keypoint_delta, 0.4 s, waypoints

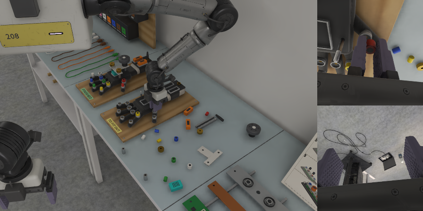R -295 622 387, 0 100 0, 99 0 12, 94. L -17 886 985, 0 100 -1, 58 -1 -81, 15. Base. Camera 958, 0 67 74, 100 1 0

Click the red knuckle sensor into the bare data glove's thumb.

R500500500 L495503505491499512509499488 B500500500
